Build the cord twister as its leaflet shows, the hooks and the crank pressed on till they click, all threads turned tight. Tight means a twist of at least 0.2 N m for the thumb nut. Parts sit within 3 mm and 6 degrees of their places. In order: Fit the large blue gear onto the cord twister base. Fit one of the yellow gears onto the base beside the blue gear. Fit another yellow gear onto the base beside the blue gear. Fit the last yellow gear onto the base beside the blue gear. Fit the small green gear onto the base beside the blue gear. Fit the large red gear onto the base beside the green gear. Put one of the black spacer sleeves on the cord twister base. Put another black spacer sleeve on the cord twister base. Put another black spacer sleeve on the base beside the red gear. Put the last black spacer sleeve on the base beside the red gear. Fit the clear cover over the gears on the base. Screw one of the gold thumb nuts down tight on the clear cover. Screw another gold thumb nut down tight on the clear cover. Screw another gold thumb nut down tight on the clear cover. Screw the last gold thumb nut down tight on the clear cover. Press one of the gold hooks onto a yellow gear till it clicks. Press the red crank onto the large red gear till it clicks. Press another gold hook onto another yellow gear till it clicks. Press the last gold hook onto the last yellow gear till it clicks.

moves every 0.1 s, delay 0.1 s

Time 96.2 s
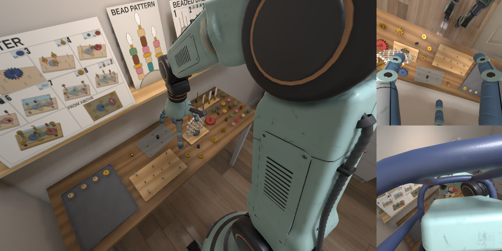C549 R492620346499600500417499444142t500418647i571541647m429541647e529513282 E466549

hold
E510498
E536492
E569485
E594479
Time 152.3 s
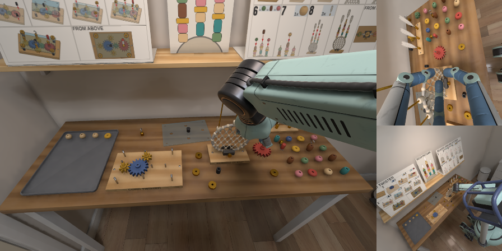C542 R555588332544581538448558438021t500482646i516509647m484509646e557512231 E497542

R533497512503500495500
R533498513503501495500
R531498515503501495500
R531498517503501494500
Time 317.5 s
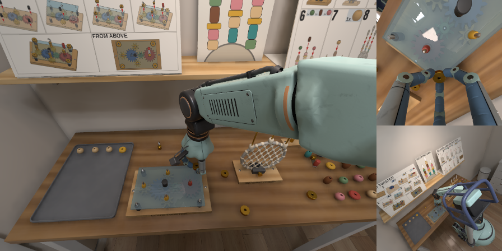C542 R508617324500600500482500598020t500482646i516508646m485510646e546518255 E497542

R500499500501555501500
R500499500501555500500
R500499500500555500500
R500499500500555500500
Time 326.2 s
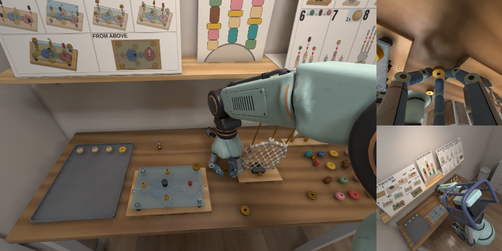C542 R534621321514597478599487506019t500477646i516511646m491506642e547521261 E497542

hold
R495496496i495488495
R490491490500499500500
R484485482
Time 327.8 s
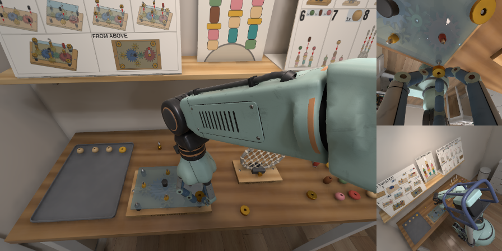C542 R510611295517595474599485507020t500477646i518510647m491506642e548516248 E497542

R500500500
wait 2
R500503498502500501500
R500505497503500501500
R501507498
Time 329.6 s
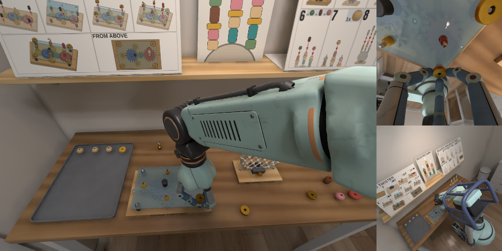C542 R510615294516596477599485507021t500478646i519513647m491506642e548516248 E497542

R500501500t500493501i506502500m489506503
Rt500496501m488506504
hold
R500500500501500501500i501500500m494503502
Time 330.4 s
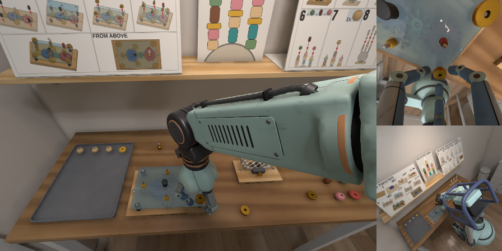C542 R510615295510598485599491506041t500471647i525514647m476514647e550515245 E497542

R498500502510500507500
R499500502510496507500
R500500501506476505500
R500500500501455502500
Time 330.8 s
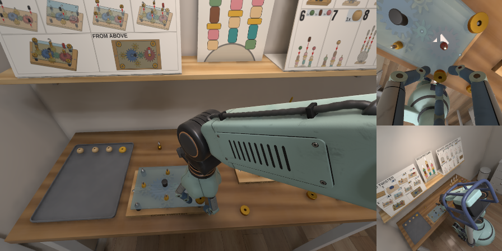C542 R509616296500600500598500520042t500471647i525514647m475514647e557513236 E497542

R500501500500446500500
R500500500500444499500
R500500500500444499500
R500500500499444500500
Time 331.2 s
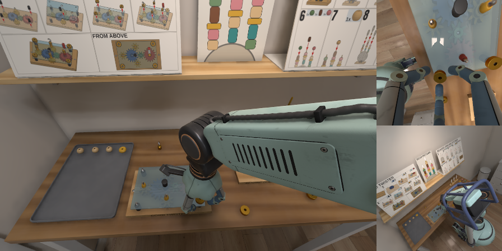C542 R509616296500600500560499580042t500471647i525514647m475515647e557513236 E497542

R500500500499444500500
R500500500500444500500
R500500500500444500500
R500500500500443499500
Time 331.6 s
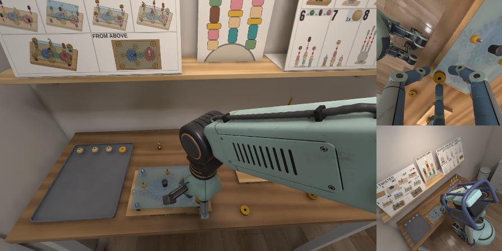C542 R509616296500600500469500595042t500471647i525514647m475515647e557512236 E497542

R500500500500443499500
R500500500500443499500
R500500500500444500500
R500500500499444500500
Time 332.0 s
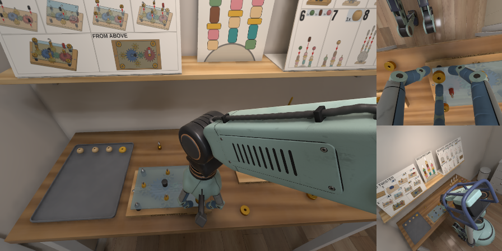C542 R509616296500600501413500549042t500471647i525514647m475515647e557512236 E497542

R500500500499443499500
R500500500500443499500
R500500500500443500500
R500500500500444500500
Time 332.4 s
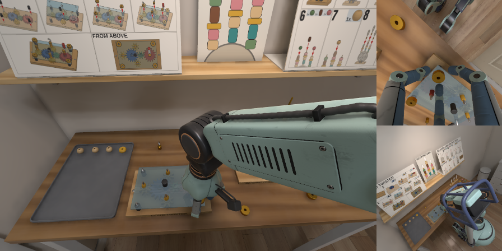C542 R509616296500600500406500466042t500471647i525514647m475515647e557513236 E497542

R500500500500443500500
R500500500500444499500
R500500500500444499500
R500500500500444500500
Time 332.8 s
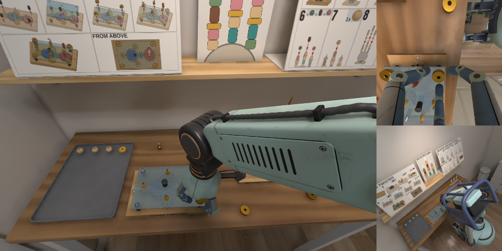C542 R509616296500600500463500407042t500471647i525514647m475515647e557513236 E497542

R500500500500442500500
R500500500500446500500
R500500500500467500500
hold
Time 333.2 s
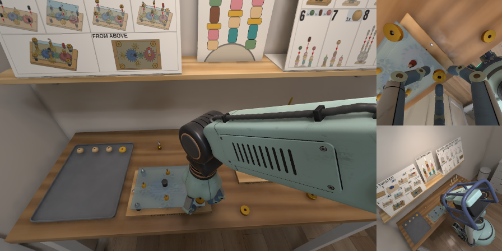C542 R509616296500600500540500408042t500471647i525514647m475515647e557512236 E497542

hold
hold
Rt500505500i495498500m504497500
hold
Rt500505500i495497500m504497500
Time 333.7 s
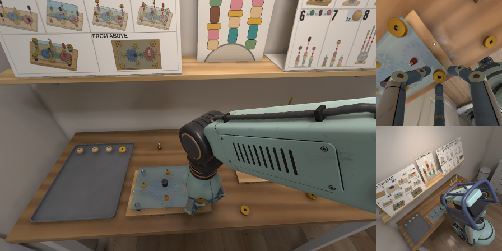C542 R509616296500600500544500410038t500474647i523514647m477513647e557512236 E497542

Rt500505500i495497500m504498500
Rt500505500i495497500m504498500
Rt500505500i495497500m504498500
Rt500503500i499499500m504498500
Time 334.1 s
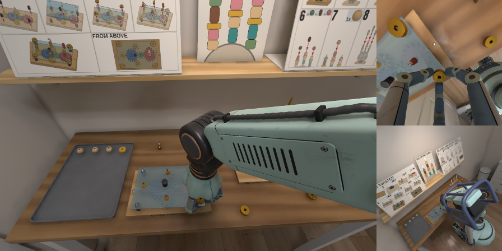C542 R509616296500600500544500410025t500480647i518511647m482510647e557512236 E497542

Rt500499500m504498500
Rm505497500
Rt500506497i492495496m505497497
Rt500511496i487492494m510494494
Ri487493494
R500500500500513500500t500510496i486492493m511494494
R500500500500537500500
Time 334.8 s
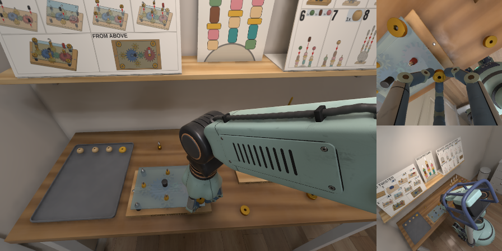C542 R509616296500600500544500410022t500481646i517510647m485509646e557512236 E497542

R500500500500554500500
R500500500500559500500t500511496i486492493m511493494
R500500500500559500500t500512495i485491492m513492493
R500500499500560500500t500513494i483490491m514492492
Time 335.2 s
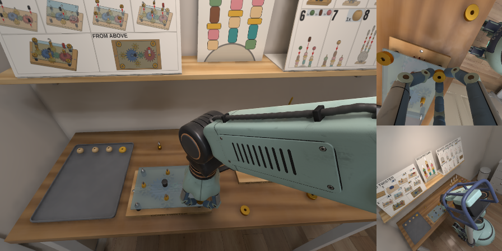C542 R509616296500600500476500403022t500481647i517510647m485509646e557513236 E497542

R500500499500560501500t500514493m515491491
R500500499500560501500
R500500499500559500500m516492491
R500500499500560500500
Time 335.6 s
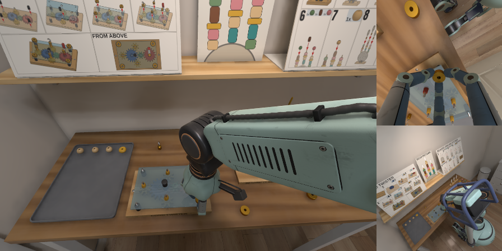C542 R509616296500600500405500468021t500481646i515510646m484508646e557513236 E497542

R500500499500560501500
R500500499500560501500
R500500499500561500500
R499500499500560500500t500513494i485489491m516493491
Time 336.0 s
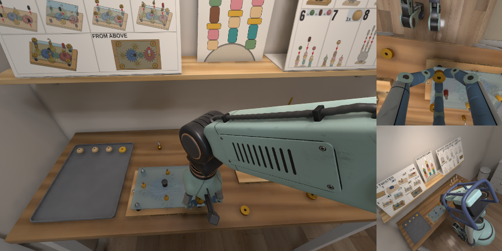C542 R509616296500600500411500545021t500481646i515510646m484508646e557513236 E497542

R499500499500560501500
R499500499500559501500
R499500499500560500500m518492491
R499500499500560500500
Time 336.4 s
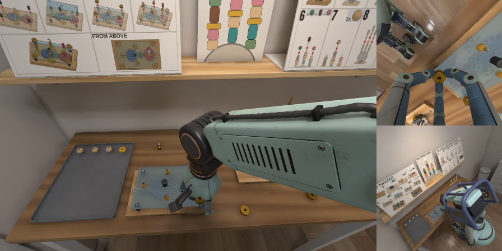C542 R509616296500600500490500600021t500482646i515510646m484509646e556513236 E497542

R499500499501560501500
R499500499501560501500
R499500499500559501500
R499500500500559500500
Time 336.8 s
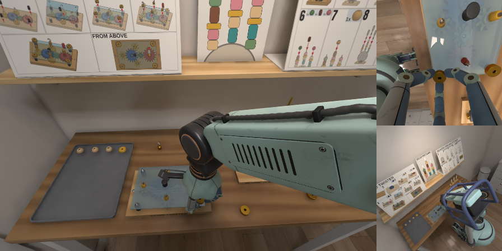C542 R509616296500600500564500577021t500482646i516511647m484510646e557513236 E497542

R499500500500560500500
R499500500500560501500
R500500500501559501500
R500500500500560500500t499512495i482489490m516490491
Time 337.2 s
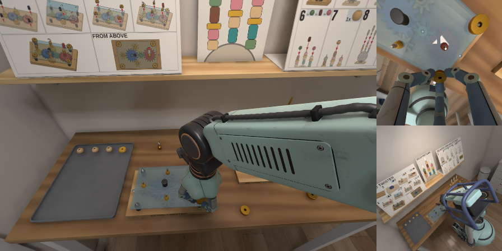C542 R509616296500600500600500498021t500482646i517510647m485510646e556513236 E497542

R499500500500547500500
R499500500500522500500
hold
hold
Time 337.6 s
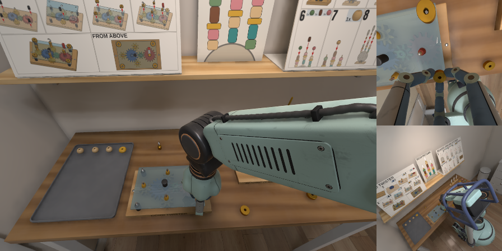C542 R509616296500600500579500439021t500482646i517510647m485509646e556513236 E497542

Rt499510496i486492493m512493494
Rt500503499i495497498m504498498
Rt500499500i501500500m499500500
Rt500497500i503501500m497502500
Rt500495500i504502500m496502500
Rt500494500i504502499m495503500
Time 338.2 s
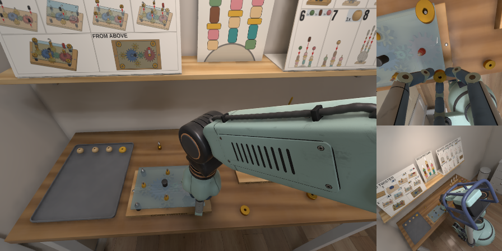C542 R509616296500600500579500438026t500479647i519512647m483511646e556513236 E497542

Rt500496500m496502500
Ri501500500
R501500500500496500500m499500500
R501500500500475500500
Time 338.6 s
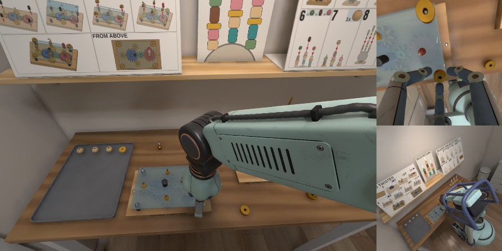C542 R509616296500600500579500439035t500475647i522513647m479513646e556513236 E497542

R500500500500453500500
R500500500500442500500
R500500500500442500500
R500500500500440499500
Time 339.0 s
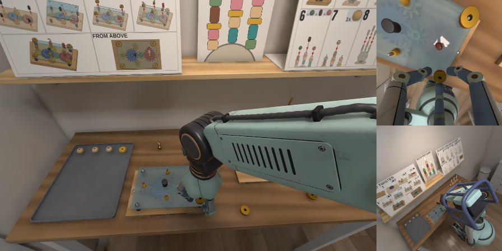C542 R509616296500600500600500504034t500475647i522513647m479513646e557513236 E497542

R500500500500440499500
R500500500500441500500
R500500500499442500500
R500500500499441500500
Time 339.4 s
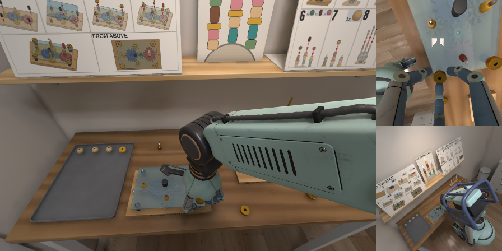C542 R509616296500600500559500580034t500475647i522513647m479513646e557512236 E497542

R500500500500441500500
R500500500500441500500
R500500500500440499500
R500500500500440499500
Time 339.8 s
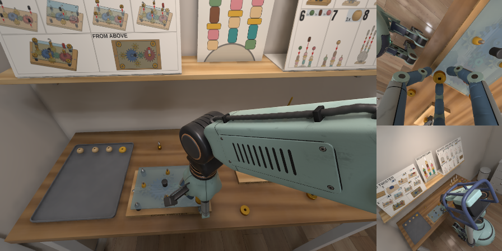C542 R509616296500600500475500597034t500475647i522513647m479513646e557513236 E497542

R500500500500440500500
R500500500500441500500
R500500500500441499500
R500500500500440499500
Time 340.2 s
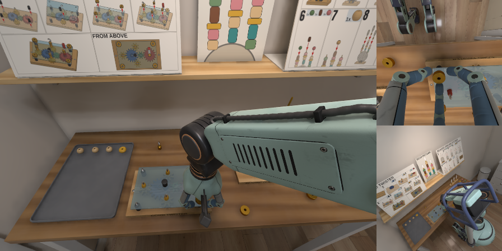C542 R509616296500600500409500540034t500475647i522513647m479513646e557512236 E497542

R500500500499440499500
R500500500499441499500
R500500500500440500500
R500500500500440500500
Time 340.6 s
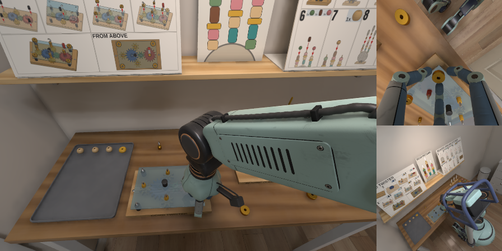C542 R509616296500600500417500444034t500475647i522513647m479513646e557513236 E497542

R500500500500441500500
R499500500500440500500
R500500500500440499500
R500500500500440499500
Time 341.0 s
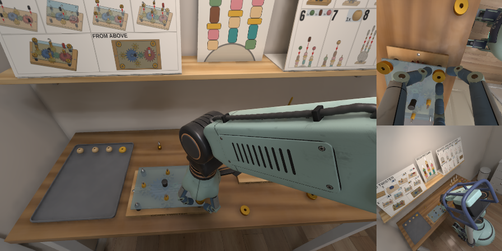C542 R509616296500600500480500402034t500475647i522513647m479513646e557513236 E497542

R500500500500444500500
R500500500500466500500
R501500500500487500500
hold
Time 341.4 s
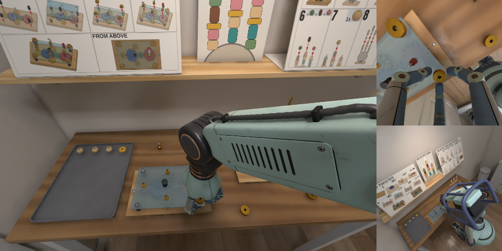C542 R509616296500600500544500410034t500475647i522513647m479513646e556513236 E497542

R500500500
Rt500505500i495497500m503498500
hold
Rt500505500i495497500m503498500
Rt500505500i495497500m504498500
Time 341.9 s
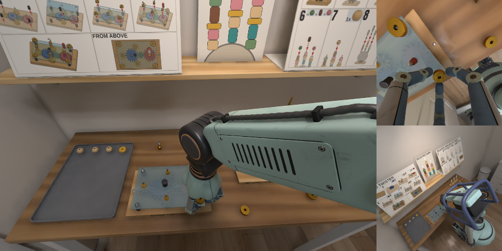C542 R509616296500600500544500410028t500478647i519511647m480512646e557513236 E497542

Rt500501500i499500499m504498500
Rm504498500
Rt500499499i500500499m504497500
R500500500t500505498i494496497m503498498
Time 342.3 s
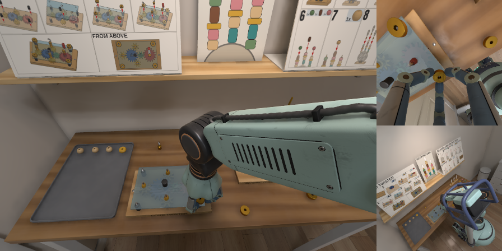C542 R509616296500600500544500410024t500479647i518511647m484509647e557513236 E497542

Rt500510496i487492495m508495495
Rt500511496i486492494m510494494
R500500500500504500500
R500500500500525500500t500510496
R500500500500547500500m511494494
R500500500500558500500t500511496i486492493m512493494
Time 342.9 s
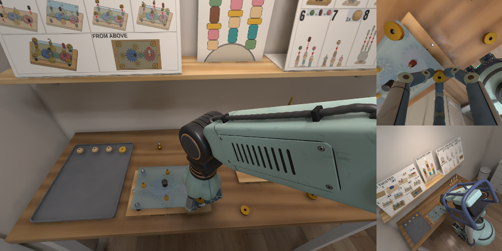C542 R509616296500600500529500404021t500481646i517510647m485509646e556513236 E497542

R500500500500560500500t500512495i484491492m513492493
R500500499500560501500t500514494i483490491m515491492
R500500499500560501500
R500500499500560500500
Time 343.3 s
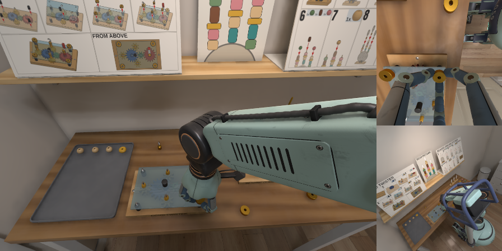C542 R509616296500600500445500416021t500481647i516509647m485509646e556513236 E497542

R500500499500560500500
R500500499500559500500
R500500499500560500500
R499500499500560500500
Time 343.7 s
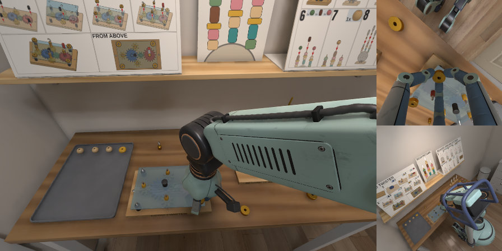C542 R509616296500600500400500490021t500481647i515510646m484509646e556513236 E497542

R499500499500559501500
R500500499500560501500
R500500499500561500500i486489492m517492491
R499500499500560500500
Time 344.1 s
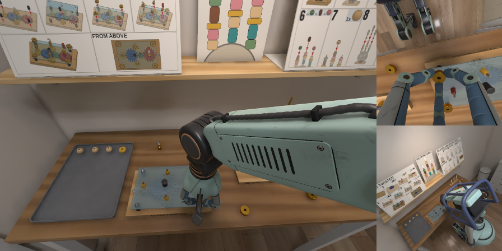C542 R509616296500600500431500572021t500482646i515510646m484509646e556513236 E497542

R499500499501560501500
R499500499501559501500
R499500499500559501500
R499500500500559500500
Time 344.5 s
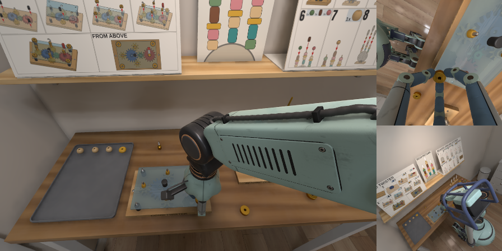C542 R509616296500600500513500599021t500482646i516510647m485510646e556513236 E497542

R499500500500560500500
R499500500500559501500
R499500500501559501500t500512494i484489491m516489490
R499500500501560500500
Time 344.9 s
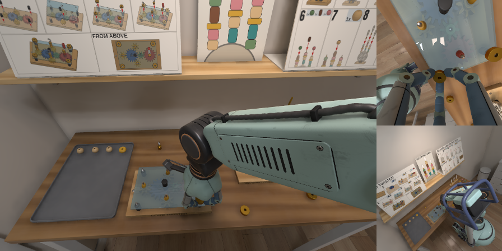C542 R509616296500600500585500552021t500482646i516510647m485510646e556513236 E497542

R499500500500560500500
R499500500500560501500
R500500500500555501500
R500500500500534500500
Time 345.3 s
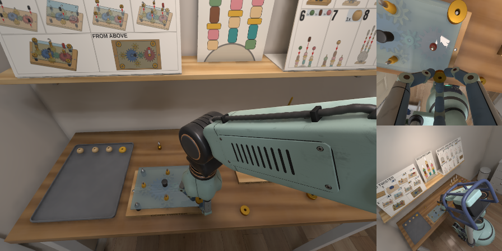C542 R509616296500600500594500465021t500482646i517510647m485510646e556513236 E497542

hold
Ri483490490m515490491
R500500500500500500500
hold
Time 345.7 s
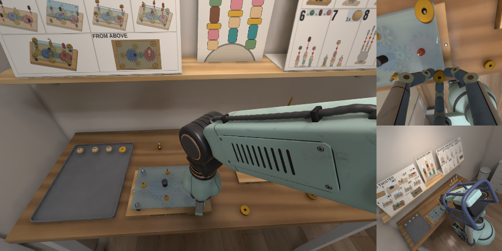C542 R509616296500600500579500439021t500482646i517509647m485509646e556513236 E497542

Rt500510496i487493494m511493494
Rt500503499i496497498m504498498
Rt500499500i501500500m499501500
Rt500497500i503501500m497502500
Rt500495500i504502500m496502500
Rt500494499i505503499m495503500
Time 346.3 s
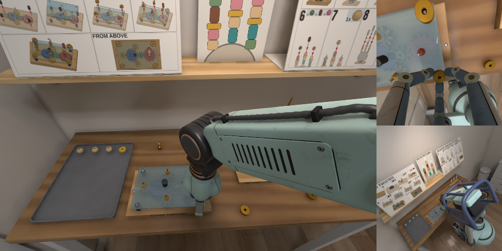C542 R509616296500600500579500438026t500479647i519511647m483511646e556513236 E497542

Rt500496500i503502500m496502501
hold
R500500500500496500500
R499500500500475500500
